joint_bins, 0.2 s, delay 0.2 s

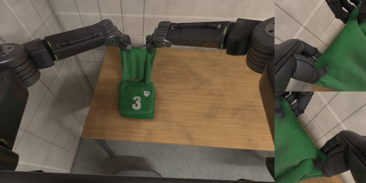R joints 98 18 -116 75 60 -40 62, 676 -40 1069, 15 0 -99, 95 29 14, 3, tips 13 37 102, 15 52 105, 4 52 105, -11 48 103, -24 48 92. L joints 82 28 -91 77 53 -49 43, 679 80 1067, 15 0 -99, -93 33 -14, 2, tips 18 -37 102, 22 -53 106, 4 -50 105, -11 -46 103, -23 -47 92. Torso joints 840. Base. Head 2 55. Camera 128 3 1499, 57 2 -82, 4 -100 0

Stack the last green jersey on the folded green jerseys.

128 128 128 128 128 128 128 0 128 128 128 128 128 128 128 128 128 128 128 128 128 128 128 128 128 128 128 128 128 128 0 128 128 128 128 128 128 128 128 128 128 128 128 128 128 128 128 128 128 128 128 128
